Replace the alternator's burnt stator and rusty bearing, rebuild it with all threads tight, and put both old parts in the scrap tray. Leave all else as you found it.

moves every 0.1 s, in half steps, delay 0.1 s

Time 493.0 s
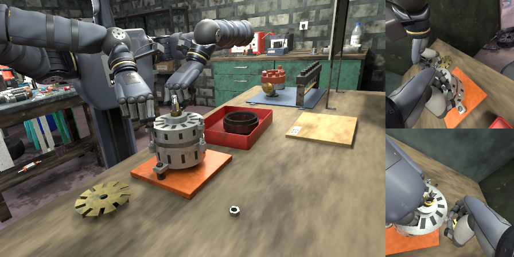C522 R467550385500600500537500407000t517536606i519556608m506545563r490542556l478541551e386482376 L487550411500600501581500559000t517464606i519444608m507455563r490459557l478459551e545508493

R501500504499550503500 L498500501500550500500
R501500502501516502500 L500500500500516500500
hold
hold
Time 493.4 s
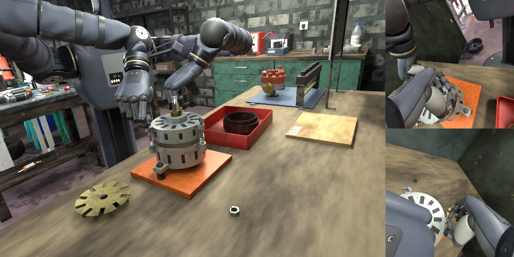C522 R467550386500600499497499400000t517536606i519556608m506545563r490542556l478541551e398480379 L487550411500600501598500521000t517464606i519444608m507455563r490458556l478459551e541513485

hold
Rt502509495i502491494 L500500500500498500500t502491496i502509495r500499499
R503500501500492500500t501504498i501496498 L502500499500490500500t501496498i501504498
R502500499500454500500t500499500i500501500 L503500501499454498500t500501500i500499500r500501500
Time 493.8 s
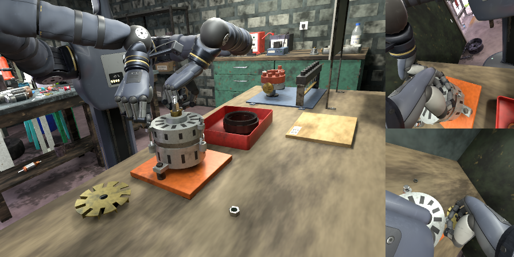C522 R467550386500600500498500400000t517536606i519556608m506545563r490542556l478541551e398480379 L487550411500600501598500522000t517464606i519444608m507455563r490458556l478459551e541513485

R502500499500416500500t500498500i499502500e420512480 L503500501499416498500t500502500i499498500r500501500
R500500500500406500500t500497500i499503500 L503500501500406500500t500504501i499497500
R499502498500412500500t500496500i500503499 L503498501500412500500e512450545
R501502497500416500500t500498500 L503500501500416500500t500501500
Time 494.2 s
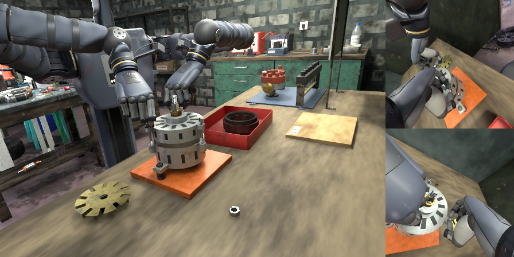C522 R467550386500600500553500415004t517533606i518559609m506545563r490542556l478541551e384483375 L487550412500600501570499572004t517467606i518441608m507455563r490459556l478459551e545508494

R500500500500418500500t500501501i500503500m500500502r500499501l500499501e428520496 L501500502498418501500
R500500500502420499500t501501500m500499506r501497503l501498503e441512502 L499498503498420501500i500498500m500501505r500501502l500500503e491452499
R502498499502422499500t501501500m500498507r500499506l501498505 L499498503500420500500m500501506r500501506l500501503
R501500497499424498500m500499507r500500505 L499500503500422500500m500500506r500501505l501502506
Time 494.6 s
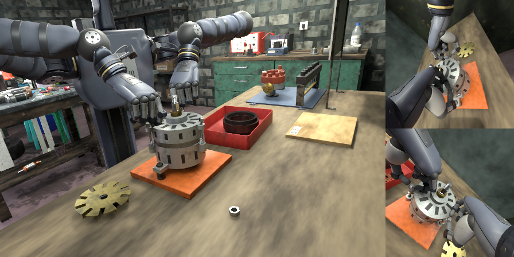C522 R468550386499600500592501461006t517532606i518562608m506544567r490540559l478540553e370487374 L488550412500600500516500599005t517467606i518439608m507456566r490459557l478459553e545498498

R501500497499424498500i500499499m500500505r500499503 L500500500500424500500m499500506e476470458
R501500497500424500500r500500502l500500502e498548488 L500500500500424500500r500499504l500500503
R502500499500424500500m500501502r500500502e513570483 L498500501500422500500m500501503l500500502
R502502499500420500500r500501503l500500502 L498500501500420500500r500500502
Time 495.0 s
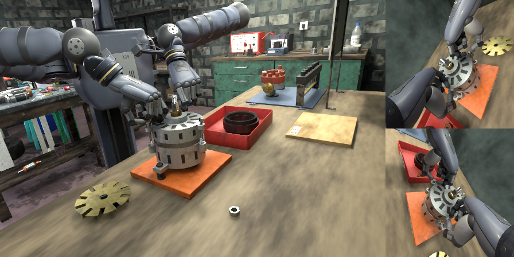C522 R468550385500600500599500517005t517533606i518562607m506543573r490540563l478539557e366495372 L488550412500600500459500591005t517467606i518438608m506456573r490459563l478460558e540491489

R502502499500410500500r500500502 L498500501502412499500m500500501r500500502
R503500501500400500500r500500502l501500502 L499500503503402501500l500500501e440486422
R503500503500394500500r500500501 L496500501503396501500r500500501e431476427
R501500504500392500500 L496500501502392499500e422458437
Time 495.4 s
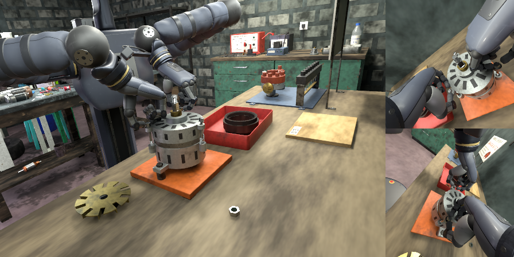C522 R469550385500600500565500576005t517533606i518562607m506544574r490540566l479539559e375506369 L487550413499600500411499545005t517467606i518438608m506457574r490459566l478461559e530487474

R501500504500392500500 L496500501502390499500e415450446
R501500504498396501500t500503500i500497500 L496500501502396499500t500497501i500504500e416444460
R501500504498432501500t500504500i500496500 L498498501500434500500t500496501i500505500e441462479
R501500502498480501500i500496500 L500498500500480500500t500496500i500506499
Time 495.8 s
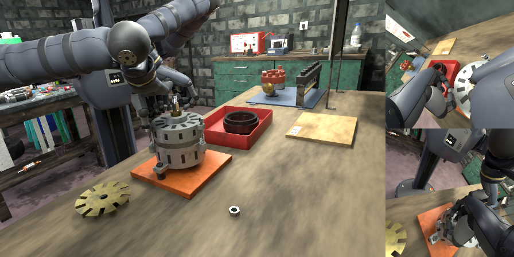C522 R469550386500600501494499600003t518534606i518560607m506544574r490540566l479539560e396508371 L487550413500600501405500470003t517466606i518440608m506457574r490459566l478461559e512477463

R499500498498538501500t500502500 L501500502500536500500i501506500
R499500496498584501500t500499499e421500486 L500500500500584500500t500501499i500502499
R497500497500604500500t501503497i501495497m500500498r500500498l500500498 L500500500501604502500t501497497i501505497m500500498r500500498l501500499
R497500497500608500500t501508495i502491494m500500497r500500497l500500497e398486494 L502500499499608503500t501492495i502509494m500500497r500500497l501500497e559492564
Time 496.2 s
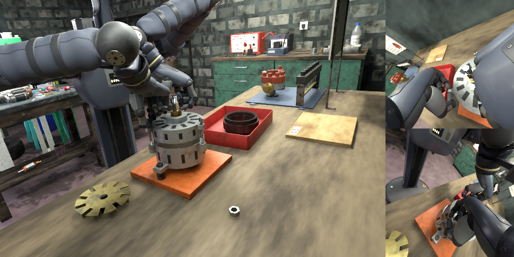C522 R469550386500600500530500596000t517536606i518559608m506544574r490540566l479539560e391508370 L487550413500600501400500506001t517465606i518443609m506456574r490459566l478461559e513474465

R499502496500608500500t501509496i502489494m500500497r500500497 L502500499498606501500t501490495i502511493m500500497r500500497
R499500496499606498500t501509496m500500497r500500497l501501497e420470508 L502498499498604501500t501490495i502512493m500500497r500500497l501500497
R497500499499596498500i502489494m500500497r500500497e436454512 L499500498500596500500t501489495m500500497r500500497
R497500499499586498500m500500497r500500497l501501498 L499500498500584500500m500500497r500500497l500500498e553522564
